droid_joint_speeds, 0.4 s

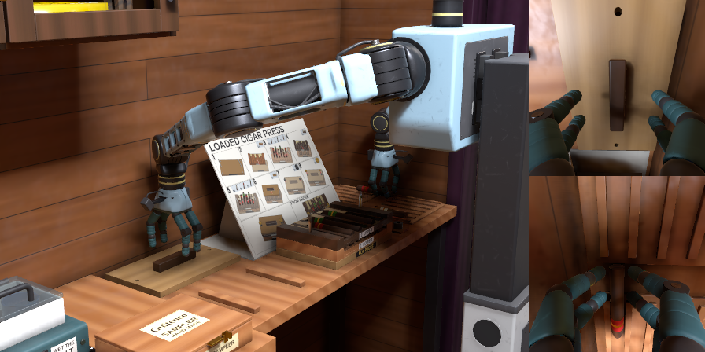R joints 72 68 -109 74 87 -54 -81, 436 -507 17, 0 -10 -100, 0 100 -10, 26, tips 19 -21 131, 19 21 131, -19 21 131, -19 -21 131. L joints 75 40 -100 65 -93 67 26, 551 293 57, 0 0 -100, 100 -1 0, 85, tips 19 51 131, 19 -51 131, -19 -50 131, -19 51 131. Torso joints 863. Base. Camera -542 1418 617, 58 -78 -25, -80 -60 -1

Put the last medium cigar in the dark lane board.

[0.00, 0.00, 0.00, 0.01, 0.00, 0.00, 0.00, 0.87, 0.000, 0.015, 0.000, 0.000, -0.013, 0.000, 0.000, -0.014, -0.001, 0.000, 0.014, 0.001, 0.00, 0.00, 0.00, 0.01, 0.00, 0.00, 0.00, 0.23, 0.000, 0.000, 0.000, 0.000, 0.000, 0.000, 0.000, 0.000, 0.000, 0.000, 0.000, 0.000, 0.000, 0.000, 0.000, 0.000]
